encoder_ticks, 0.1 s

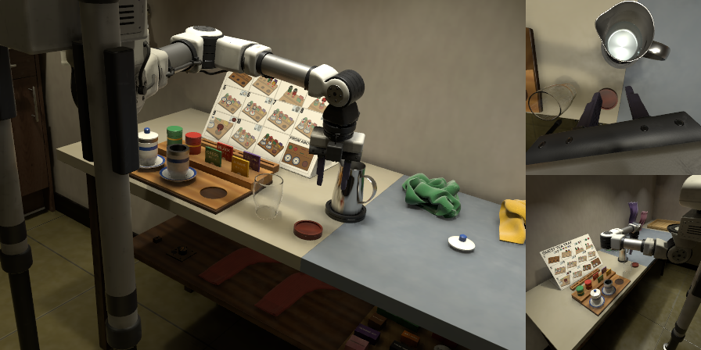R joints -22 91 93 114 97 90 -113, 640 -248 117, 13 5 -99, 36 -93 0, 43. Torso joints 674. Base. Camera -326 -719 611, 75 51 -42, 59 -80 7
1801,3086,3109,3340,3156,3070,758,43,674,0,0,2048

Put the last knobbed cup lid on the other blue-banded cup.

1914,3087,3126,3226,3192,3045,852,43,674,0,0,2048
